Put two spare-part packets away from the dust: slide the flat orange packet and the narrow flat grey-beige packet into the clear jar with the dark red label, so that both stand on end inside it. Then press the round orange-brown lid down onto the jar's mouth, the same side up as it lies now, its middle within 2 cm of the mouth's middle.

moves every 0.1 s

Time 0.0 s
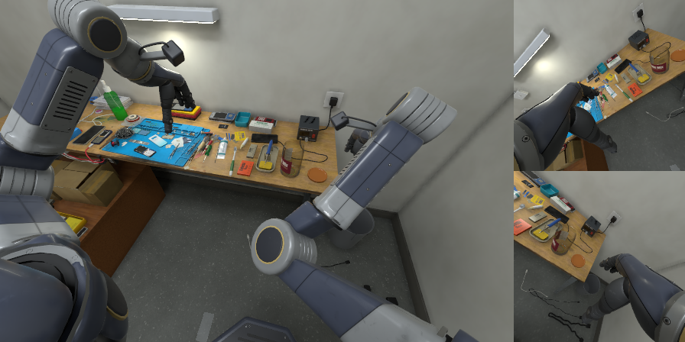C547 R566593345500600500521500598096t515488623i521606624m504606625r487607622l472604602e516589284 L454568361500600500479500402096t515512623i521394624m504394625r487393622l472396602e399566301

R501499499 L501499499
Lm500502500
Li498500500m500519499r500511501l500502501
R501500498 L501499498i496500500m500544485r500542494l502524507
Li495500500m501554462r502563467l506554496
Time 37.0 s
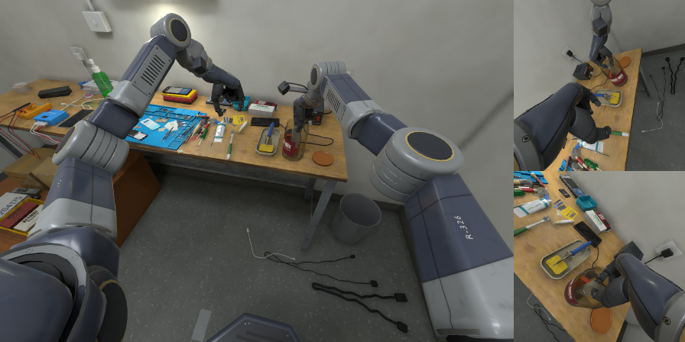C547 R539603401498600492490508599001t515534624i516556625m506545562r489543556l478542550e563555304 L481580390500600500412500453030t515484624i515422626m507456574r490460566l479461560e424563320

R501499497t501512496i502488495
Rt501504499i501496499
Rt500499500i500501500
Rt500498500i500502500
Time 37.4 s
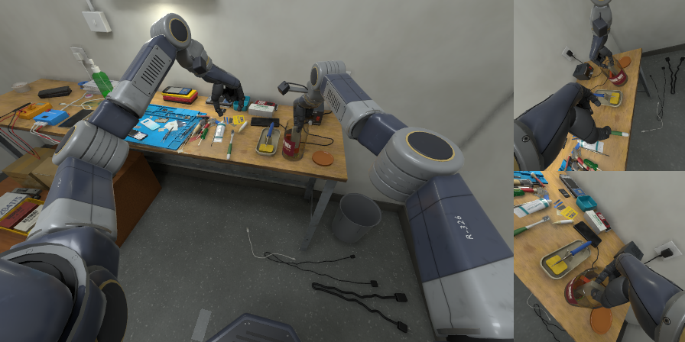C547 R539603401499600492490508599004t515532624i516557626m506545562r489543556l478542550e563555304 L481580390500600500412500453030t515484624i515422626m507456574r490460566l479461560e424563320

Rt500497500i499503500
Rt500497500
Rt500498500i499504500m500500501r500500501l500500501
Rt500501500m500499505r500499504l500498504
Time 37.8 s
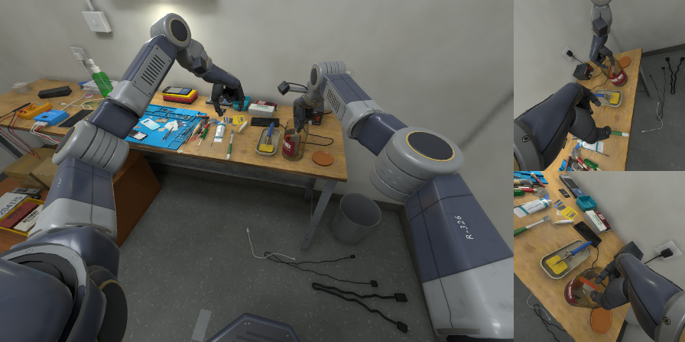C547 R539603401498600492490508599008t515530624i515561625m506545563r490542556l478542551e563555304 L481580390500600500412500453030t515484624i515422626m507456574r490460566l479461560e424563320

R501497497t500501500i500503500m500499504r501497505l501498506
R501488497502500500500m500499507r500498506l501499503
R501477497505500500500r500500503l501498503
R501473496506500500500m500501504r500500502l501499503
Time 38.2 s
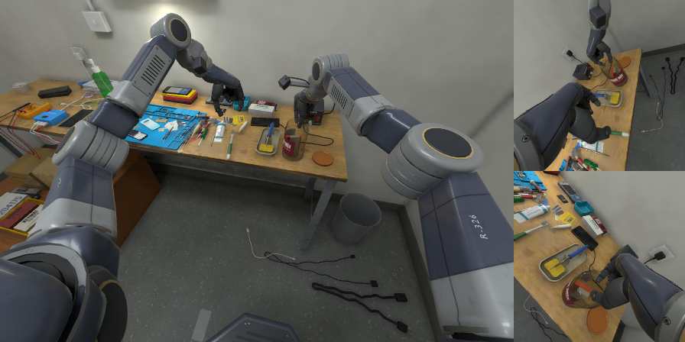C547 R539597401499600497489503599008t515530624i516563625m506543571r490540562l479539557e567553303 L481580390501600500412500453030t515484624i515422626m507456574r490460566l479461560e424563320

R501475496505500501500m500500502r500500502
R501484497503500501500m500500502r500500502
Rm500500502r500500502l500500502
Rm500500502r500500502
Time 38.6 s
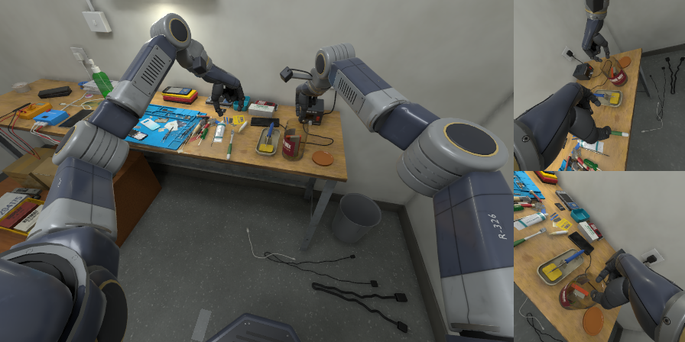C547 R539591401498600500490499599008t515530624i516563625m507544573r490540565l479539559e572550302 L481580390500600500412500453030t515484624i515422626m507456574r490460566l479461560e424563320

Rl500500501
hold
Rt500495501i500507501m499500504
Rt500483503i500518502m499505523
Rt500469501i502531501m498528544
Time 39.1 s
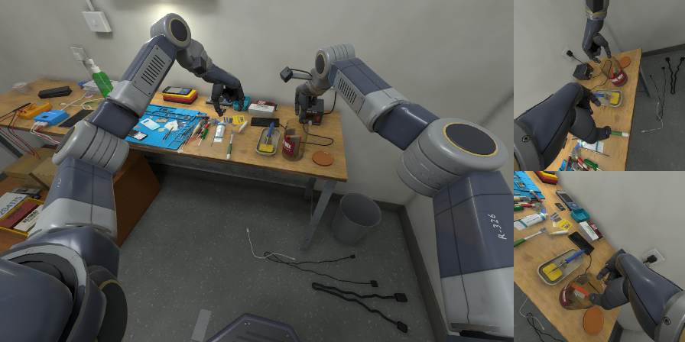C547 R539591401498600500489500599027t515519627i516577627m506545591r490540566l479539560e572550302 L481580390500600500412500453030t515484624i515422626m507456574r490460566l479461560e424563320

Rt500465498i504534498m498549544
Rt500474496i506523496m499550525
Ri506511498m503535506
Rm502518499
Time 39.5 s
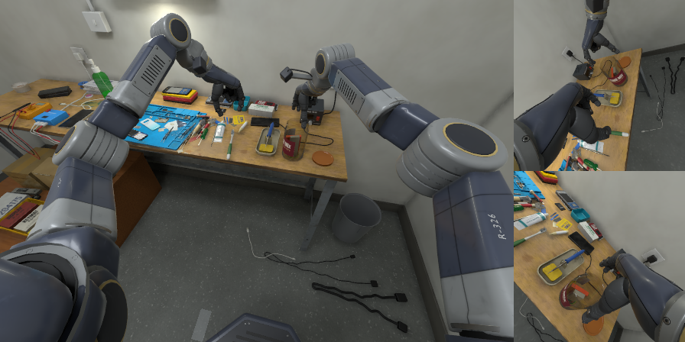C547 R539591401498600500489500599096t515488623i523606624m505601626r490540566l479539560e572550302 L481580390500600500412500453030t515484624i515422626m507456574r490460566l479461560e424563320

Rm502508499
R502499497
R512499496500501500500
R525499494
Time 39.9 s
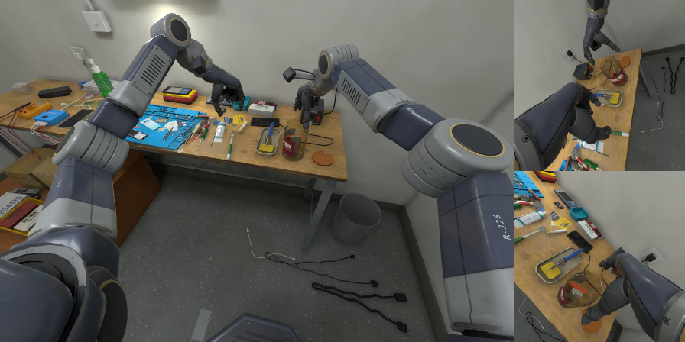C547 R542591400498600500490500600096t515487623i523604625m506606625r490540566l479539560e574550301 L481580390501600500412500453030t515484624i515422626m507456574r490460566l479461560e425563320

R536498491500502499500e527497491
R543499489500503499500e531497488
R546501489e530501488
R543507489500502500500e527506490
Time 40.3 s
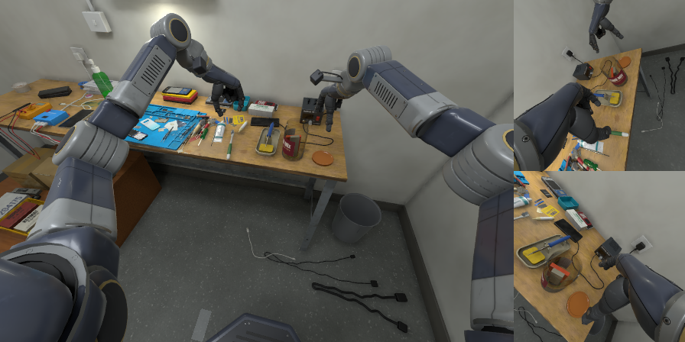C547 R561592397499600501494499600096t515487623i523604625m506606625r490540566l479539560e587549297 L481580390500600500412500453030t515484624i515422626m507456574r490460566l479461560e424563320

R532521492500502499500e520511492
R520536494e513517496
R509543497
R502545498
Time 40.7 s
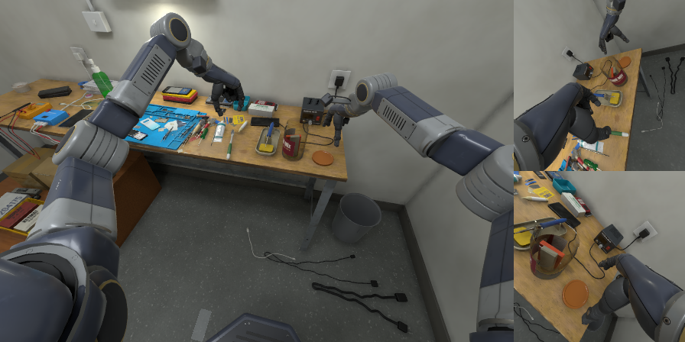C547 R568608395500600500495500600096t515487623i523604625m506606625r490540566l479539560e595556294 L481580390500600500412500453030t515484624i515422626m507456574r490460566l479461560e424563320

R499546498500501500500
R500544499
R500535499e495518502
R500525498e496511501
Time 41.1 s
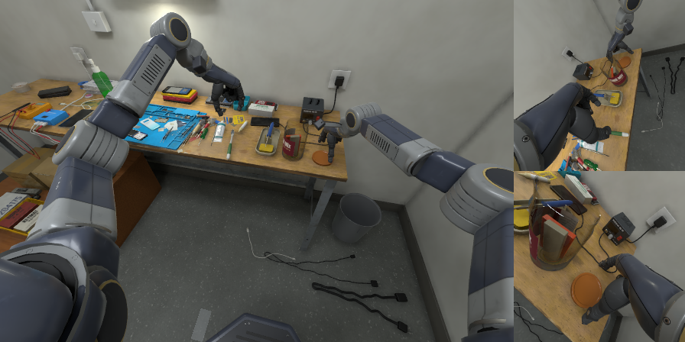C547 R568625395500600500496500600096t515487623i523604625m506606625r490540566l479539560e594565294 L481580390500600500412500453030t515484624i515422626m507456574r490460566l479461560e424563320

R499513498
hold
R500499499
hold
R500500499
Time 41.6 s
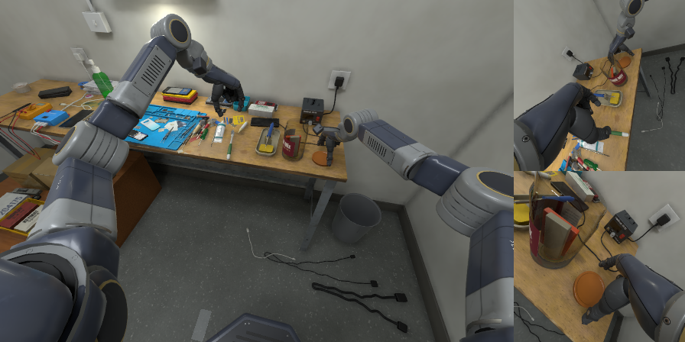C547 R568628395500600500496500600096t515487623i523604625m506606625r490540566l479539560e594567294 L481581390500600500412500453030t515484624i515422626m507456574r490460566l479461560e424563320

R500505499
R500510499500499500500
R501511499
R501510498
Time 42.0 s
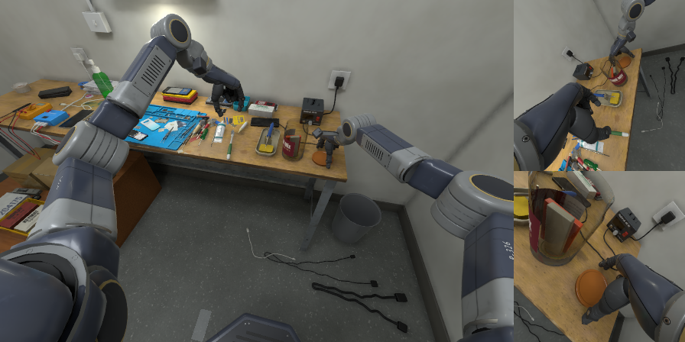C547 R568632395500600500495500600096t515487623i523604625m506606625r490540566l479539560e593570294 L481581390500600500412500453030t515484624i515422626m507456574r490460566l479461560e424563320

R500507498
R500504499
hold
hold
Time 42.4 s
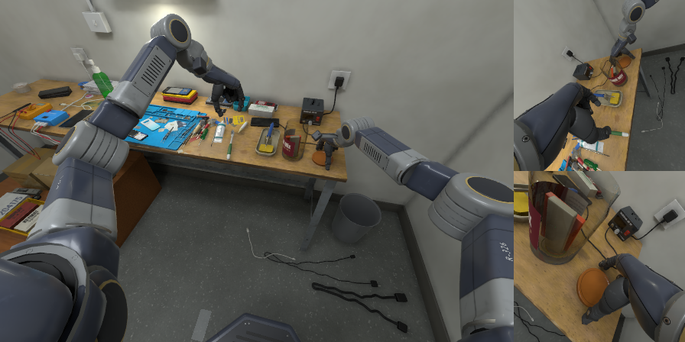C547 R568634395500600500495500600096t515487623i523604625m506606625r490540566l479539560e593571295 L481581390500600500412500453030t515484624i515422626m507456574r490460566l479461560e424563320

R500500498t500504501i500496500m500496500
Rt500505501i500495500m500495500
Rt500507501m500495500
Rt500507501i501501499m500494501
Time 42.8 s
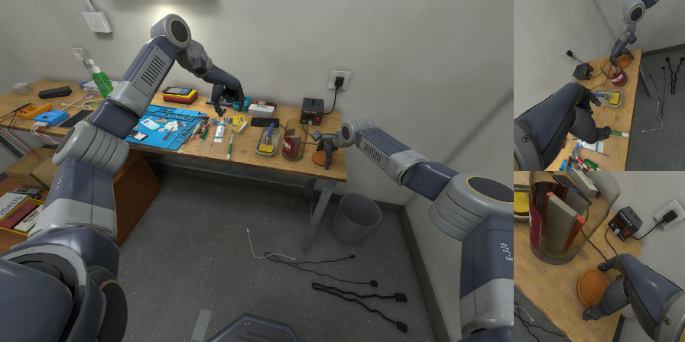C547 R568634395500600501495499600090t515494624i523596627m506602625r490540566l479539560e593571294 L481581390500600500412500453030t515484624i515422626m507456574r490460566l479461560e424563320

Rt500506500i501503498m500494500
Rt500505500i501503498
Rt500499500i500508498m500495500
Rm500495500
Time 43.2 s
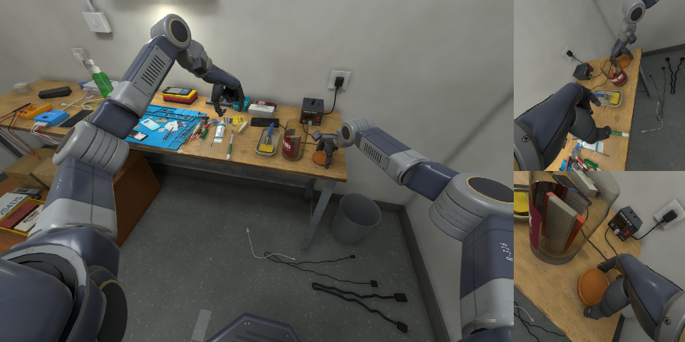C547 R568634395500600501495499600087t515497624i523600626m506597625r490540566l479539560e593571294 L481581390500600500412500453030t515484624i515422626m507456574r490460566l479461560e424563320

Rm500494500
hold
Rm500494501
hold
Rt500501500m500499500
Rt500509501i500497501m500497500r500500499l500500499
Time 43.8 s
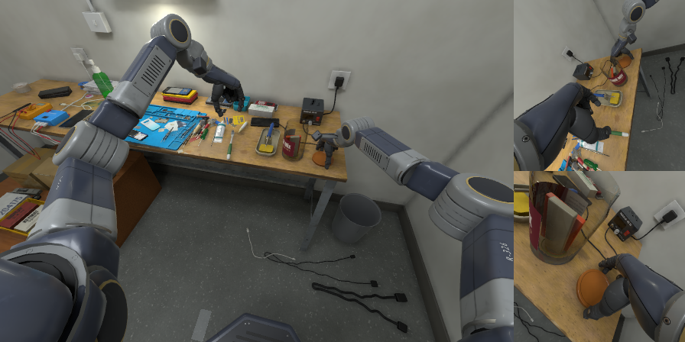C547 R568634395500600501495499600088t515495624i523603625m506593625r490540566l479539560e593571294 L481581390500600500412500453030t515484624i515422626m507456574r490460566l479461560e424563320

Rt501518502i500493502m500493500r500500497l501500497
Rt501522501i500490502m500489499
R500498499m500488499r500500497l501501497
R500487499t499519501m500485499r500500497l501500497
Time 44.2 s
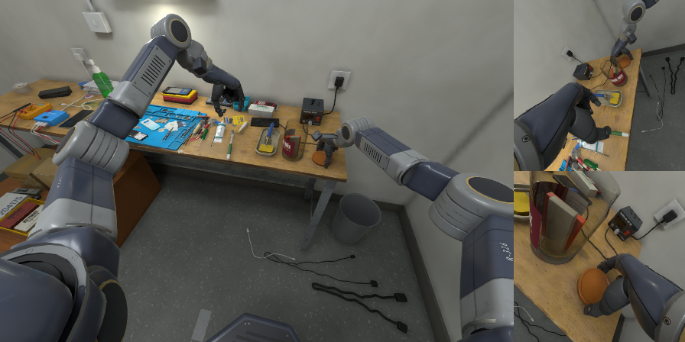C547 R568634395500600500495500600080t516501625i524596627m506595625r490540563l479539557e593571295 L481581390500600500412500453030t515484624i515422626m507456574r490460566l479461560e424563320

R500474498501500501500m500484499r500500497l501500498
R501461498r500500497l500500498e506480498
R501453498502500500500
R500450498r500501497l500500498
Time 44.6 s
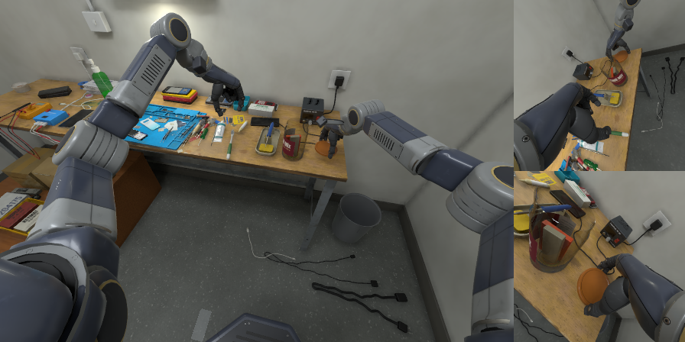C547 R568618395500600502495498600080t515500625i524596627m506594625r490540559l479539554e596562293 L481580390500600500412500453030t515484624i515422626m507456574r490460566l479461560e424563320

R499451498502500500500
R500451499502500500500l500501498e499477499
R499452499502500500500e496476501
R487458500502500500500r499501499l500501499
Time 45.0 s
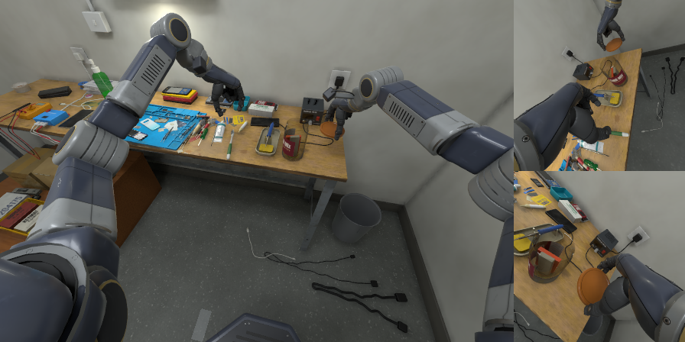C547 R568597395500600505495495600080t515500625i524596627m506594625r490541557l479540552e597552292 L481580390500600500412500453030t515484624i515422626m507456574r490460566l479461560e424563320

R473467503502500500500
R462482505502500500500
R455495506r500502499l500501499
R453501507502500500500e469498514
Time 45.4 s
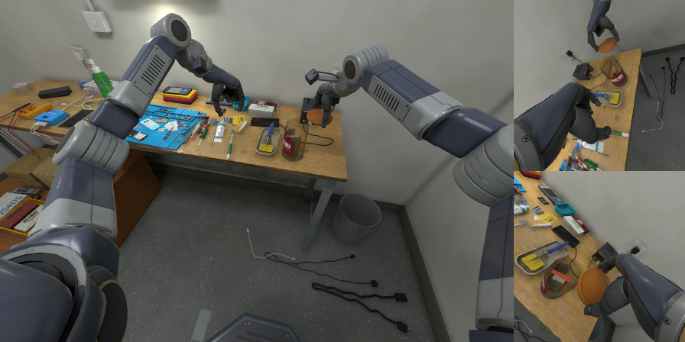C547 R553588398500600508495492600080t515500625i524596627m506594625r490542556l478541551e588548296 L481580390500600500412500453030t515484624i515422626m507456574r490460566l479461560e424563320

R455504506
R469509503502500500500
R485515500502500500500
R496511499
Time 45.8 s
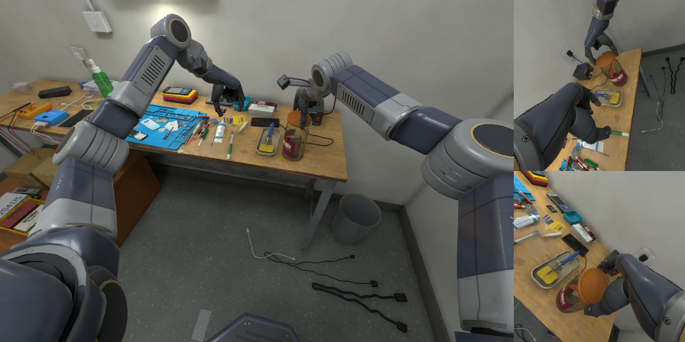C547 R539593400500599510495490599080t515500625i524596627m506594625r490543556l478542550e580549300 L481581390501600500412500453030t515484624i515422626m507456574r490460566l479461560e425563320

hold
Rt498518500
hold
hold
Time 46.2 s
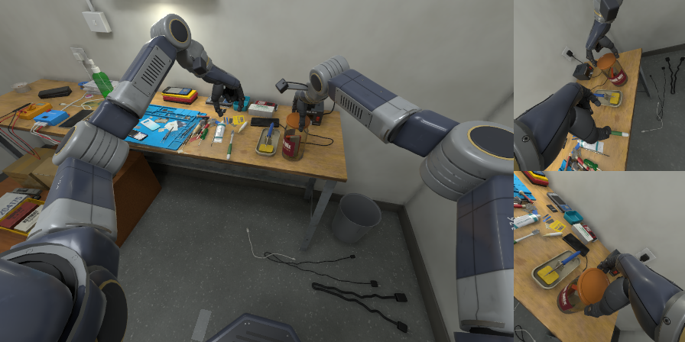C547 R538594400500599510495490599080t514500625i524596627m506594625r490543556l478542550e580550300 L481581390500600500412500453030t515484624i515422626m507456574r490460566l479461560e424563320

R501501499500501499500
R501503499500501497500
R501504498
R500504498
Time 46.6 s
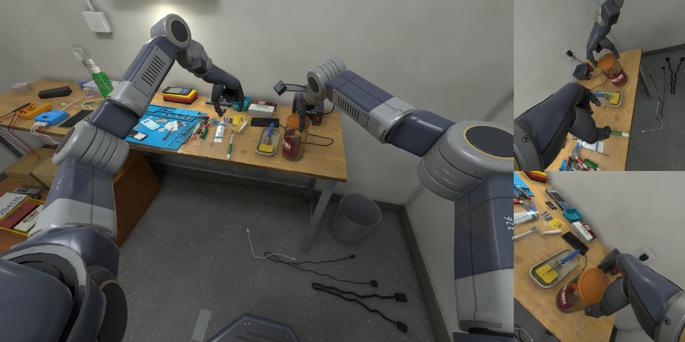C547 R539595400502599510496490599080t514500625i524596627m506594625r490543556l478542550e579550300 L481581390500600500412500453030t515484624i515422626m507456574r490460566l479461560e424563320

R500503500
R501501502499500500500t501518501
R501501503497500500500
R500502501495500500500
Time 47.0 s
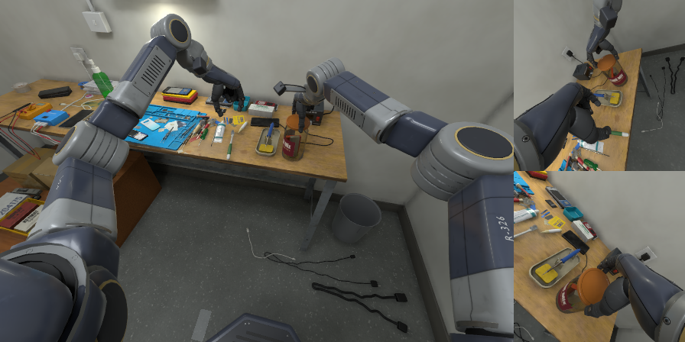C547 R539596401502600508496492600080t515500625i524596627m506594625r490543556l478542550e576551301 L481581390500600500412500453030t515484624i515422626m507456574r490460566l479461560e424563320

R500502500494500499500
R500502499494500499500
R500503498496500500500
R501504498
